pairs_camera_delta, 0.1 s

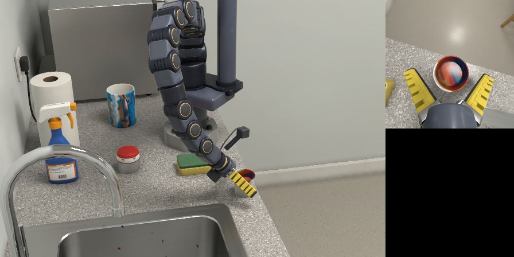R 126 134 1396, 62 54 57, 38 43 -82, 88. Camera 816, -2 -88 -47

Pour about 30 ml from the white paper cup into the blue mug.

position x=+6 y=+10 z=+7 rotation rx=-0.2 ry=+0.1 rz=+0.1
